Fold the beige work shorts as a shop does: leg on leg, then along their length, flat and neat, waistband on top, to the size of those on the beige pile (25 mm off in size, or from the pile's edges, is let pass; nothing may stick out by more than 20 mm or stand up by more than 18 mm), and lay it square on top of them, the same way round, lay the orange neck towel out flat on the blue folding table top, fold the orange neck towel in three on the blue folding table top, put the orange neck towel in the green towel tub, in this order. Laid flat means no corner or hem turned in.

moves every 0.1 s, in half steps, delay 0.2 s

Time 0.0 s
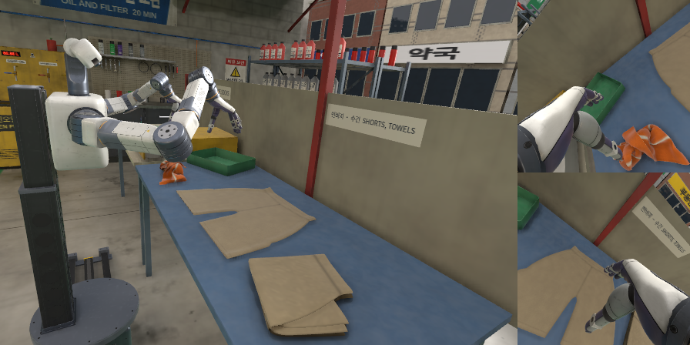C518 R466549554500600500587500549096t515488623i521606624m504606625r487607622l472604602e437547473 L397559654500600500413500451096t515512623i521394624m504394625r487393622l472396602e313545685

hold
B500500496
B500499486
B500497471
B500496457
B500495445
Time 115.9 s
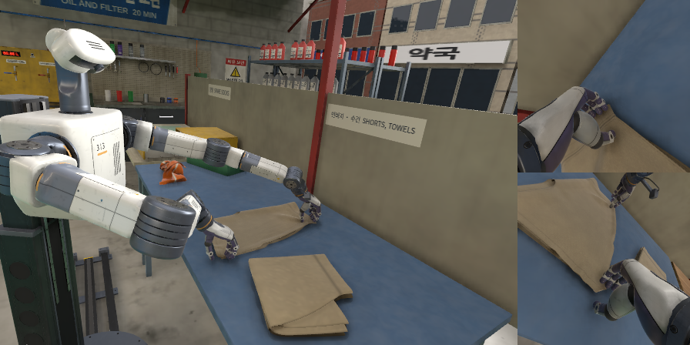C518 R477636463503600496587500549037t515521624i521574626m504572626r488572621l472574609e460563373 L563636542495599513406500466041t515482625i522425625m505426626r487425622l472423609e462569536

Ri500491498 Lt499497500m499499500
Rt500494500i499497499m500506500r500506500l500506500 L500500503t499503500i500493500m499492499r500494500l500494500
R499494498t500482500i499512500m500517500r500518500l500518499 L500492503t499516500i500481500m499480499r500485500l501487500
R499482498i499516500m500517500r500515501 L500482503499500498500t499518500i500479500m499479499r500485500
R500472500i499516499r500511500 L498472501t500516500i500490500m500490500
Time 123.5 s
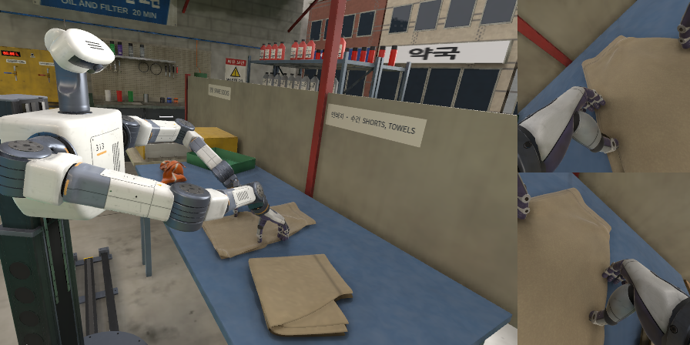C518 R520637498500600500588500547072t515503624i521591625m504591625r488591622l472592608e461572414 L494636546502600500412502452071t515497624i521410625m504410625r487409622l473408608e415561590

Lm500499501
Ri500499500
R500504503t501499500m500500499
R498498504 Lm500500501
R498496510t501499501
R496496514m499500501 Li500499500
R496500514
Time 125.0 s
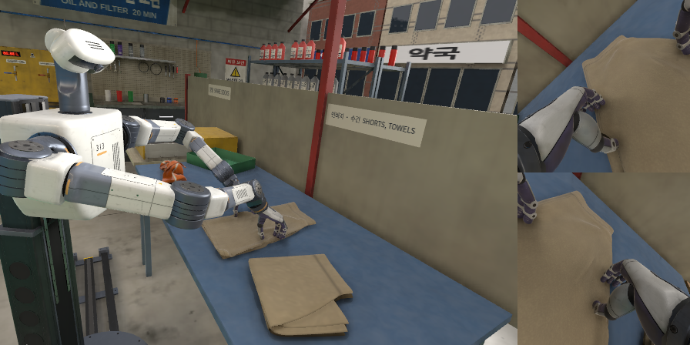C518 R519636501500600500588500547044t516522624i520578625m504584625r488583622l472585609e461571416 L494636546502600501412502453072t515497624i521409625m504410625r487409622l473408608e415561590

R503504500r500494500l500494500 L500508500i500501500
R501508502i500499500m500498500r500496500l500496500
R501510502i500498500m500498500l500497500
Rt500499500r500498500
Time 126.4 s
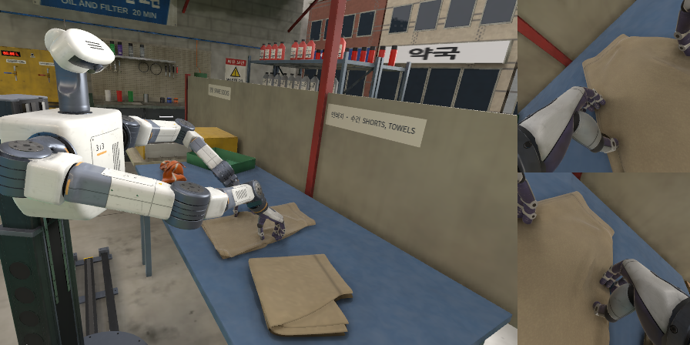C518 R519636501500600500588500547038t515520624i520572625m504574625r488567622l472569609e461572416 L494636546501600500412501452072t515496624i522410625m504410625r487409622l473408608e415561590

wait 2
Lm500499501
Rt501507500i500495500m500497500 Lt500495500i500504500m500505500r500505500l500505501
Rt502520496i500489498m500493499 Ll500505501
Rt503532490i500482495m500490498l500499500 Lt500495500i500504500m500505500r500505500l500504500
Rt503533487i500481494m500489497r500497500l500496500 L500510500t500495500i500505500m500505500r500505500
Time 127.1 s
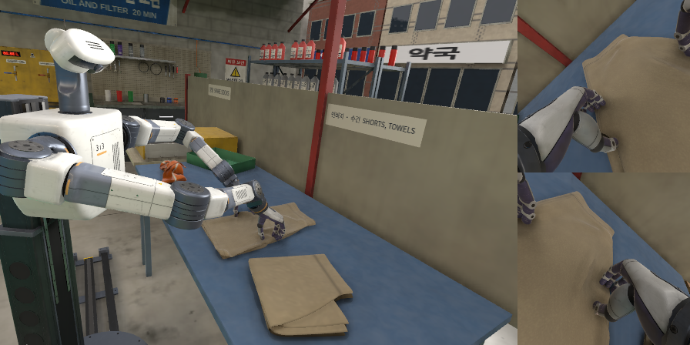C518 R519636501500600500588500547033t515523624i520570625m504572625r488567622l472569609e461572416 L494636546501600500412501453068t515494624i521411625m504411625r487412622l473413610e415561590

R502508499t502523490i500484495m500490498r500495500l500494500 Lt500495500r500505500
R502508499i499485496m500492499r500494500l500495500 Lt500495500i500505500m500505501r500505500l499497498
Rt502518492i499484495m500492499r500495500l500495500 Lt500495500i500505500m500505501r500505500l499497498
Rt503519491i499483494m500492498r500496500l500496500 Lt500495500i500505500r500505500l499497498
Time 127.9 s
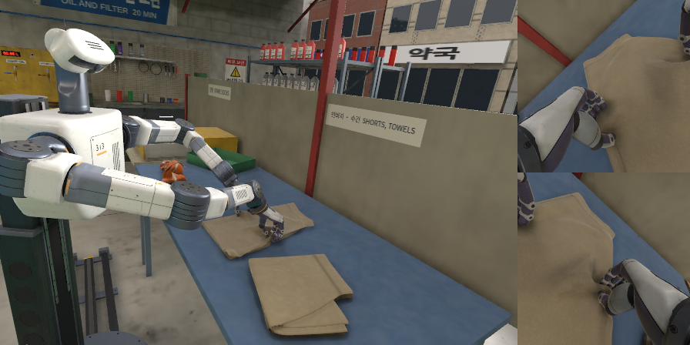C518 R519637501500600500588500547002t516543620i520560624m504560624r488558622l472559609e461572416 L495636546501600500412501453052t515486624i521419625m504418625r488424622l473414610e415561590

Rt503523489l500498500 Lt500496500i500505500r500505500
Rt503524488i498479492m501490496r500498500l500498500 Lt500496500i500505500r500505500
Rl500498500 Lt500496500i500506500r500505500
R500510500t503525487i498478491m500489496r500498500l500498500 Lt500501500i500506500r500505500
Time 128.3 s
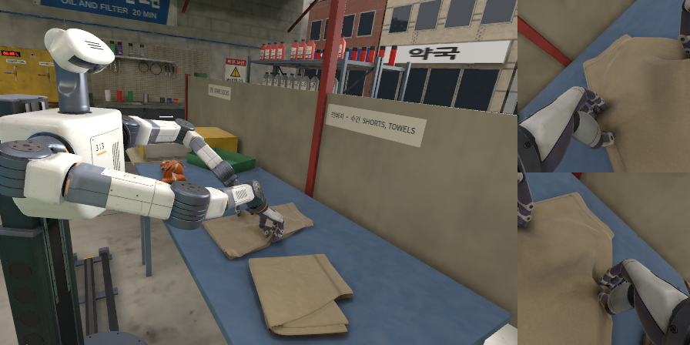C518 R519636501501600500588499547002t517543620i523559625m504559625r488555622l472557609e461572416 L495636546501600500412501453047t515483624i521422626m504419625r488431622l472410609e415561590

Li500506500r500505500
Rl500499500 Li500507499r500505500
Rt505526487i503477491r500499500l500499500 Li500508499r500505500
Rm501491496 Lr500505500
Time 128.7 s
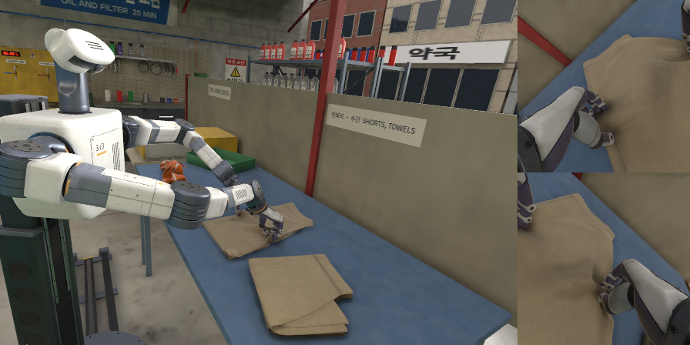C518 R518636501500600500588500547001t514542621i516559625m503557624r488553622l472555609e461572416 L495636546501600500412501453046t515483624i521425626m504419625r488437622l472410609e415561590

Rm501490496r500498500l500499500 Li500506500r500505500
Rt503527486i497477490l500499500 Li500505500r500505500
Rm501489495l500499500 Li500506500r500506500
R501510502t503528485i497477490l500499500 Li500507499r500506500
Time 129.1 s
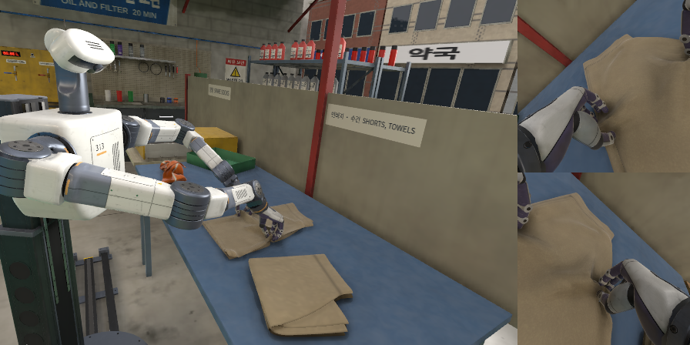C518 R519636501500600500588500547000t518542621i524558626m504557625r488552622l472554609e461572416 L495636546501600500412501453043t515484624i521431626m504419625r488442622l472410609e415561590

Ri499476490r500499500 Li500508499r500506500
R502510499 Lt500491499i500506498m500502500r500485500
Rl500499500 Lt502476495i499513496m500506499l500501500
Rt503529485m500489495 Lt503464489i499519493m500510498r500487499
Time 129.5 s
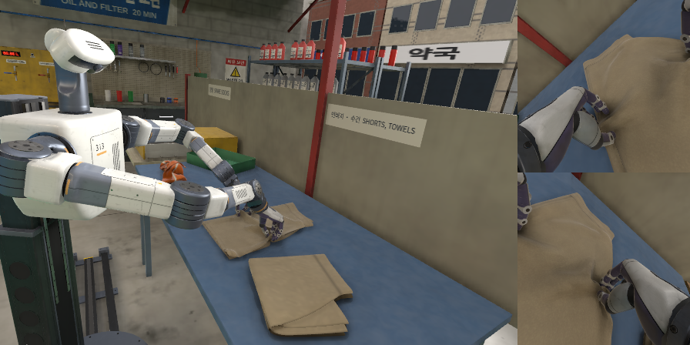C518 R519636501500600500588500547000t517542621i522558626m504556625r488551622l472553609e461572416 L495636546501600500412501453041t515484624i521435626m504420625r488450622l472410609e415561590

Lt503466487i499519493m500511498r500498499l500502501
Rr500499500 Lt502476490i500516494m500510499r500503500l500503501
Ri496476490l500499500 Li500517494r500504500
R500510500 Lt502478490i499519493m500506499r500505500l500501500
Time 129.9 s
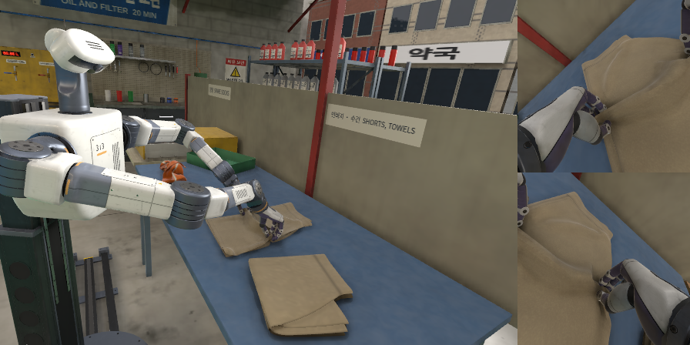C518 R519636501500600500588500547000t517542622i523558626m504556625r488550622l472552609e461571416 L494637546501600500412501453010t516462620i520443623m504430623r488435621l472411609e415562590

Rt503530484i496475489m501488494r500499499 L498510501t502476489i497520493m500506499r500505500
Li497521492m500506499r500504500
Lt503475488m500506499r500503500
R501510502r500499500 Lt503473487i498522491m500506499r500504500l501501500
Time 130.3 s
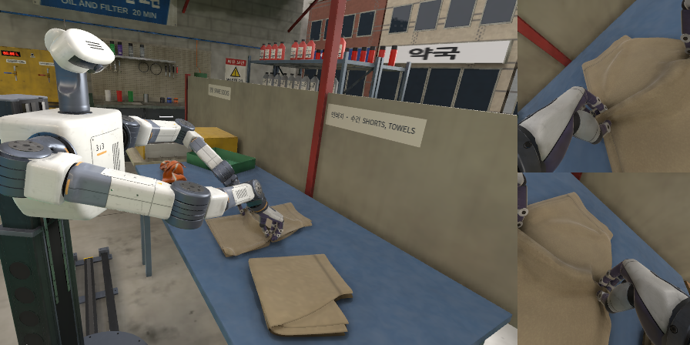C518 R519636501500600500588500547000t517542622i522558627m503556625r487549622l472551609e461571416 L495636546501600500412501453008t516462621i521444625m504434623r488440622l472414610e415561590

hold
L500510500t502472487i496523490m501506499r500503500
Lt504472486i499524489
Lt505471486i500525490m501505499r500503499
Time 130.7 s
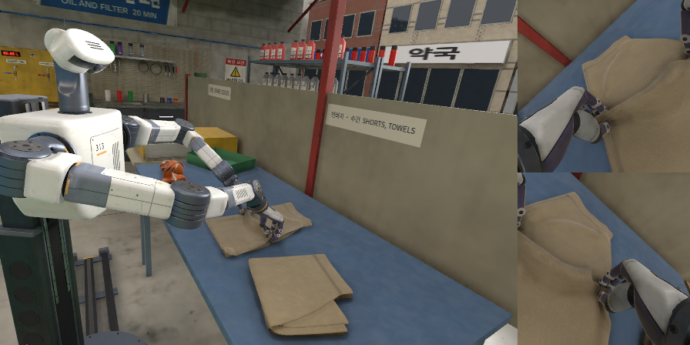C518 R519636501500600500588500547000t517542622i523558627m504556625r487549622l472551609e461571416 L495636546501600500412501453005t515462622i520444626m504438623r487443622l473414610e415561590

Li499525489m500505498r500503499
Lt504470485i498525489m500506498r500503499
Lt505468484i498526488r500504499
L497510503
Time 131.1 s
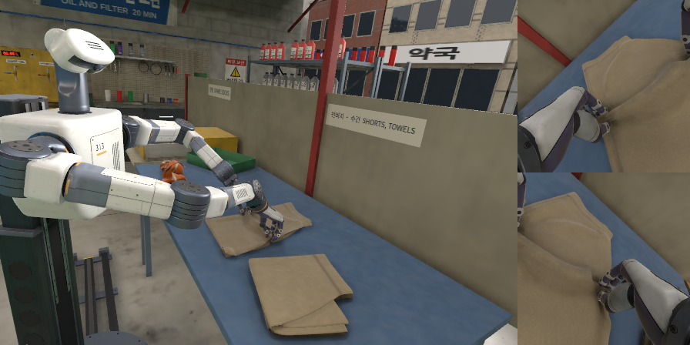C518 R519636501500600500588500547000t517542622i523558627m504556625r487548622l472551609e461571416 L495636546501600500412501453005t515463623i521446626m504439623r487445622l473414610e415561590

L498510501
Lm500505499
hold
Lt504467483
Lr501503500
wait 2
L498510501i496526488
hold
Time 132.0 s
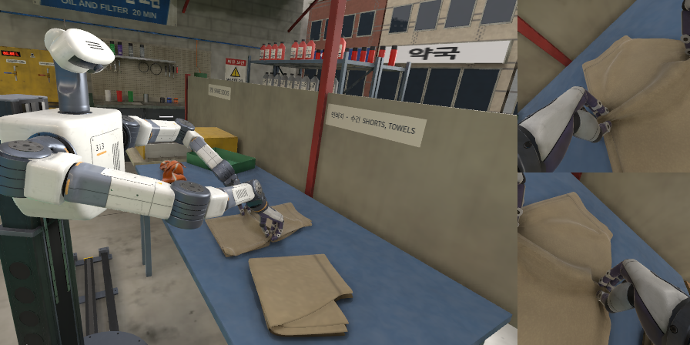C518 R519636501500600500588500547000t517542622i523558627m504556625r487548622l472551609e461571416 L494636546501600500412501453004t516463623i522446627m505442623r487447623l473414610e415561590

Lt504466483m500505498
hold
hold
Lr500503499
Li496526487m500505498
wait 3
R500502500 L500502503i497527487
R500494500 L500492503
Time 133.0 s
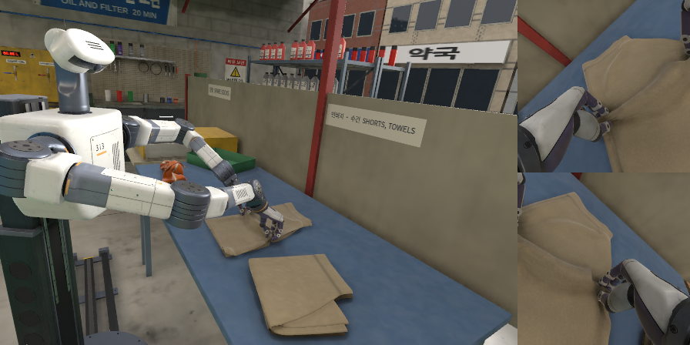C518 R519636501500600500588500547000t517542622i523558627m504556625r487548622l472551609e461571416 L494636546501600500412501453003t515463623i521446627m504442623r487448623l473414610e415561590

R501484502 L500482503
R501472502 L500474500
R500464500 L500466500
R502462499 L500462500
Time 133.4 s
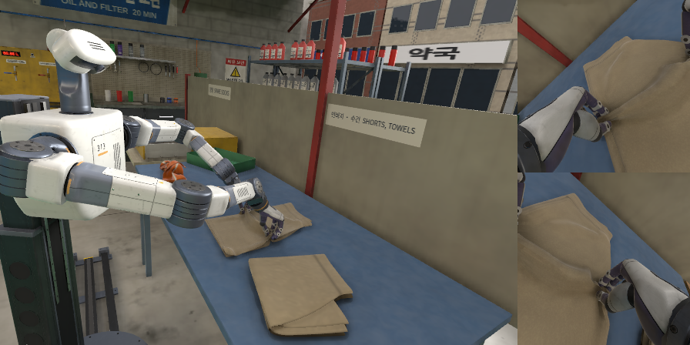C518 R519634501500600500588501547000t517542622i523558627m504556625r487548622l472551609e461570416 L494634547500600500412500453003t515462623i522445627m504442623r487448623l473414610e414561590

R502462499 L501458502
R503458500 L501458502
R500456500 L501456502
R500456500 L500456500
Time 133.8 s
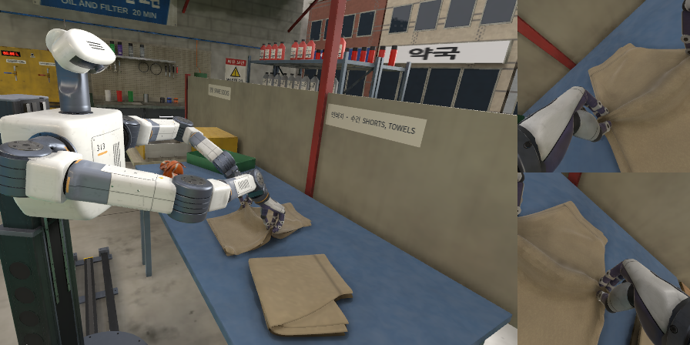C518 R519626501500600500588500547000t517542622i523558627m504556625r487548622l472551609e463567415 L494626547500600500412500453003t515462623i522445627m504442623r487448623l473414610e413559591

R500454500 L500456500
R502454499 L501454502
R502454499 L501456502
R500458500l500499500 L500456500
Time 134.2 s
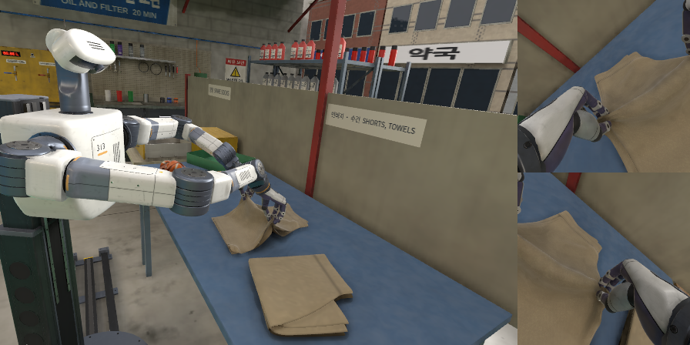C518 R519618501500600500588500547000t517542622i523558627m504555625r487548622l472551609e463562414 L495618547500600500412500453003t515462623i522445627m504442623r487448623l473414610e412556592

R500460500 L500458500
R500462500 L500462500
R502464499 L500466500500500503500
R502468499 L500468500
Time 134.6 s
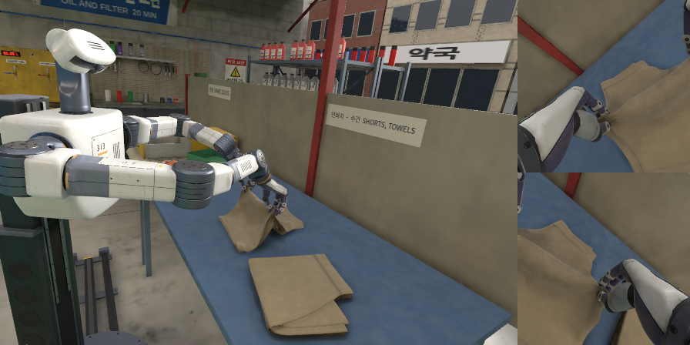C518 R519609501500600500588500547000t517542622i523558627m504555625r487548622l472550609e464557413 L495609547500600500412500453003t515462623i522445627m504442623r487448623l473414610e411554592

R500474500 L501472502
R500476500 L500478500
R500484500 L500486500
hold
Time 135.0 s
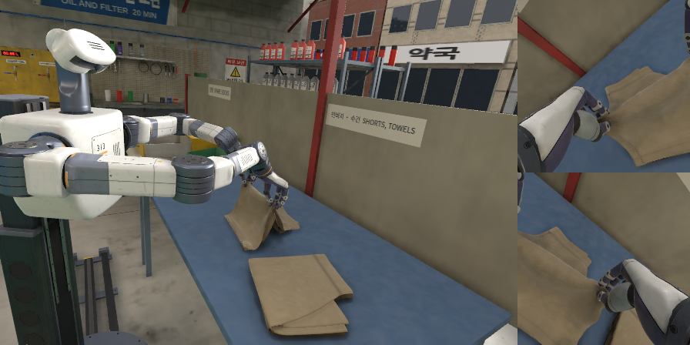C518 R519603501500600500588500547000t517542622i523558627m504555625r487548622l472550609e464554413 L495603547499600500412499453003t515462623i522445627m504442623r487448623l473414610e411553592

L500498500
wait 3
R500490500 L500488500502502499500
R500478500502500499500 L500478500
R500468500m501489495 L500468500500500497500
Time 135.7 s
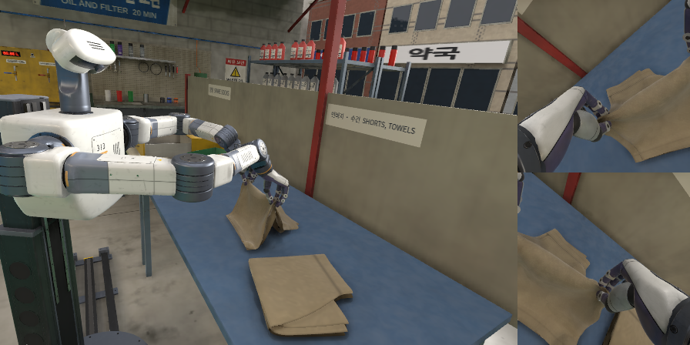C518 R519601501500600500588500547000t517542622i523558627m504555625r487548622l472550609e464553413 L495601547499600500412499453003t515462623i522445627m504442623r487448623l473414610e411553592

R502464499502502499500 L500466500500500497500
R502460499502502499500 L503460500
R502458499502500499500t503531483 L503458500502500499500
R502456499502500496500m501489494 L503454500502500496500
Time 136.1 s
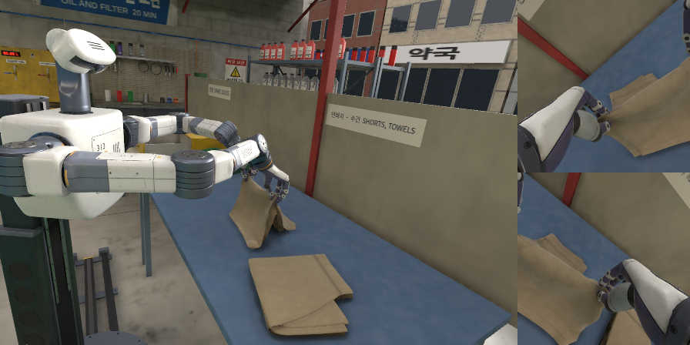C518 R520596501501600500588499547000t517542622i523558627m504555626r487548622l472550609e464550412 L495596547501600500412501453003t515462623i522445627m504442623r487448623l473414610e411552592

R503452497e499486496 L503452497502502496500e502484499
R503450497e497484497 L504450499
R503450497500500497500e497464500 L504450499503502497500
R504450499502500496500e495454494 L506450498
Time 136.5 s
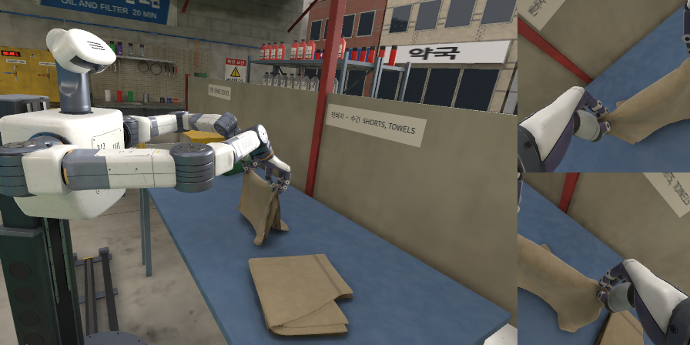C518 R520588501503600502589497546000t518542622i523558627m504555626r487548621l472550609e464546412 L496587547503600501411503454003t515462623i522445627m504442623r487448623l473414610e411550592

R505452496502502496500e495460494 L507450496502502496500
R506452492502502496500 L508452494502502496500
R510454487503502495500 L511454488503502495500
R512454483503502495500 L516456485503502495500
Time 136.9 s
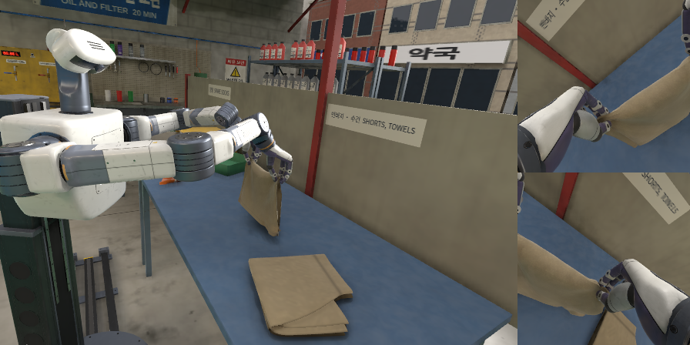C518 R521578500505600503589495546000t518542622i523558627m504555625r487548621l472550609e464539411 L497577547505600502411505455003t515462623i522445627m504442623r487448623l473414610e413547591

R515458480503502495500 L519458482502502493500
R517460476502502496500 L518460480503502495500
R515464477502502496500 L519464479502502496500
R515468477502502496500 L518468478502502496500
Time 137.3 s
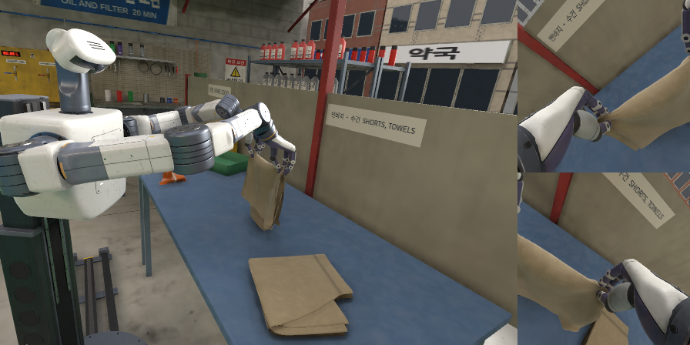C518 R524569497508600504589491545000t518542622i523558627m504555625r487548621l472550609e463535409 L500569544509600504411510456003t515462623i522445627m504442624r487448623l473414610e417545589

R515472477502502496500 L516472479502502496500
R513474479502502496500 L516476482
R512478483 L513478484502500496500
R507486489 L508486491
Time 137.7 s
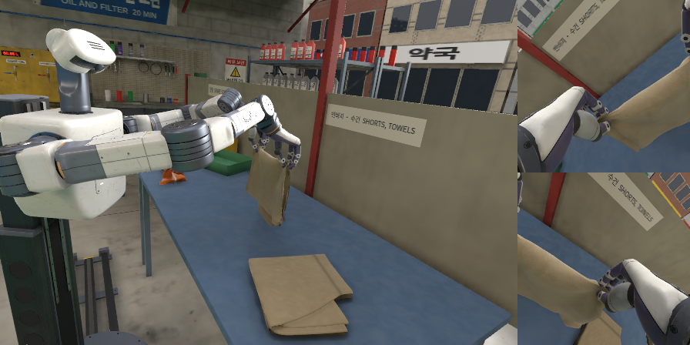C518 R527563493511599506589488543000t518542622i523558627m504555625r487548621l472550609e463532406 L504562540511599505410513457003t515462623i522445627m504442624r487448623l473414610e423543587

hold
hold
hold
hold
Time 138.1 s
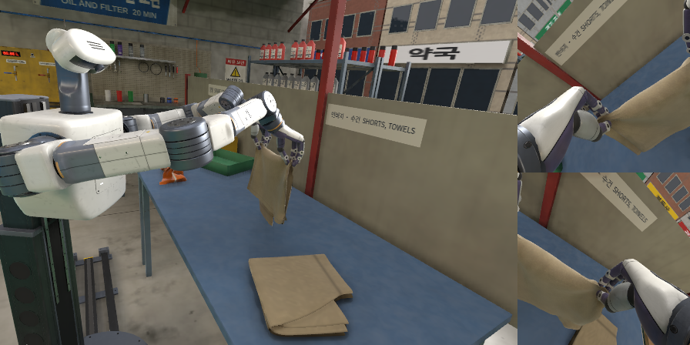C518 R529560490512599506589486543000t518542622i523558627m504555625r487548621l472550609e463531404 L506559538513599506411515457003t515462623i522445627m504442624r487448623l473414610e425541585

hold
hold
hold
hold
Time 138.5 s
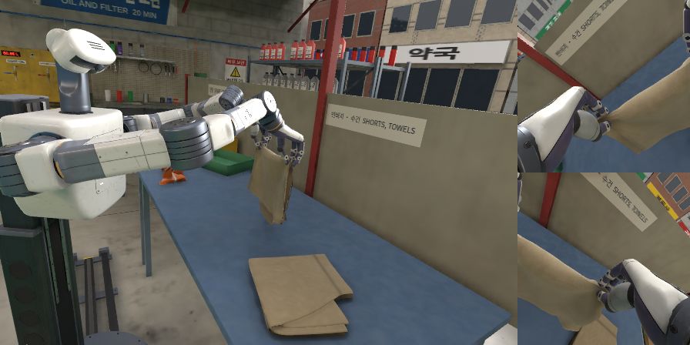C518 R528560491512599506589486543000t518542622i523558627m504555625r487548621l472550609e463531404 L506559538513599506411515457003t515462623i522445627m504442624r487448623l473414610e425541585

hold
hold
hold
hold
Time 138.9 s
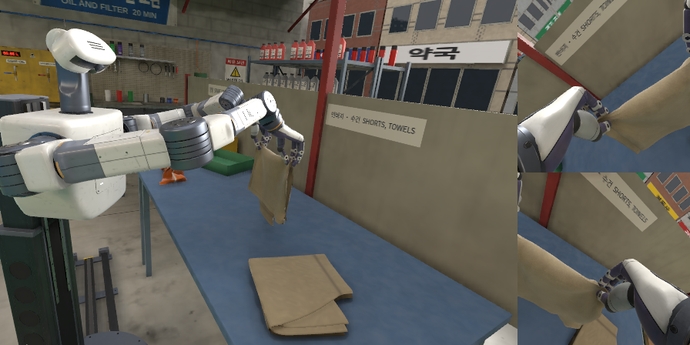C518 R528560491512599506589486543000t518542622i523558627m504555625r487548621l472550609e463531404 L506560538513599506411515457003t515462623i522445627m504442624r487448623l473414610e425541585

hold
hold
hold
hold
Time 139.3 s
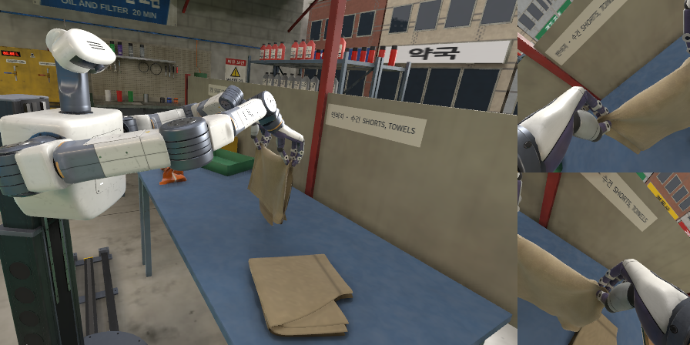C518 R528560491512599506589486543000t518542622i523558627m504555625r487548621l472550609e463531404 L506560538513599506411515457003t515462623i522445627m504442624r487448623l473414610e425541585

hold
hold
hold
hold
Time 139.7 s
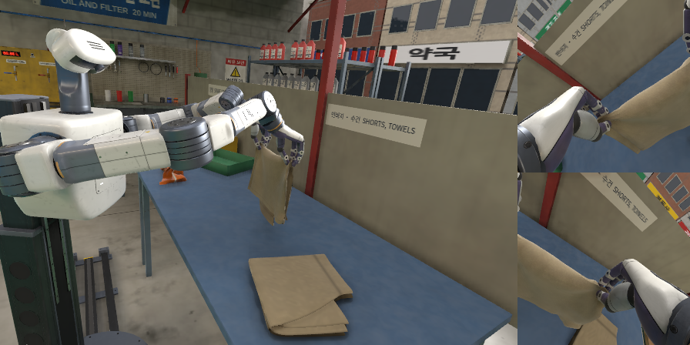C518 R528560491512599506589486543000t518542622i523558627m504555625r487548621l472550609e463531404 L506560538513599506411515457003t515462623i522445627m504442624r487448623l473414610e425541585

hold
hold
hold
hold
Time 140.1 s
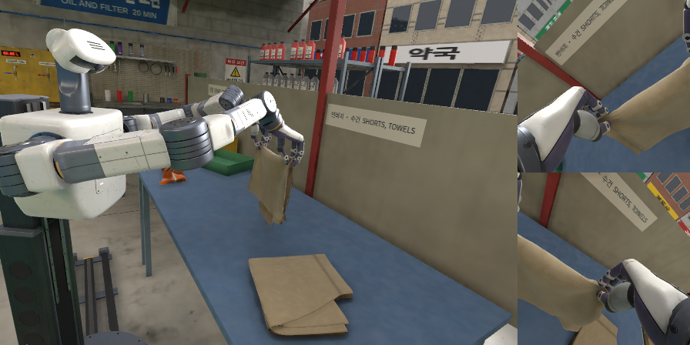C518 R528560491512599506589486543000t518542622i523558627m504555625r487548621l472550609e463531404 L506560538513599506411515457003t515462623i522445627m504442624r487448623l473414610e425541585

hold
hold
hold
hold
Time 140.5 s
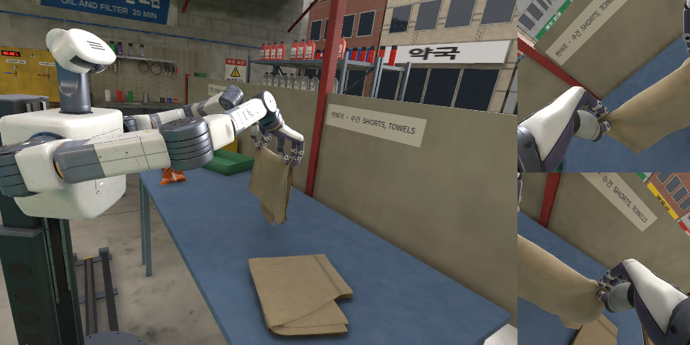C518 R528560491512599506589486543000t518542622i523558627m504555625r487548621l472550609e463531404 L506560538513599506411515457003t515462623i522445627m504442624r487448623l473414610e425541585

hold
hold
hold
hold
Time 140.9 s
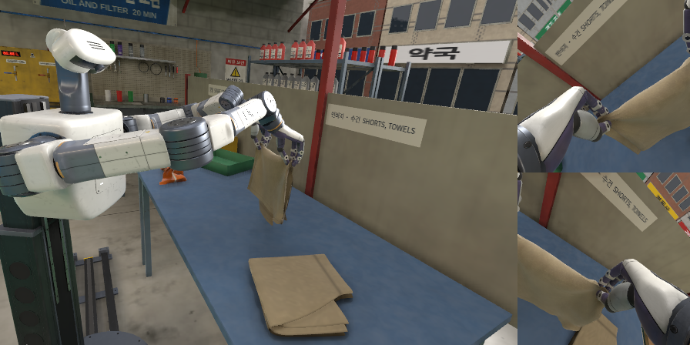C518 R528560491512599506589486543000t518542622i523558627m504555625r487548621l472550609e463531404 L506560538513599506411515457003t515462623i522445627m504442624r487448623l473414610e425541585

hold
hold
hold
hold
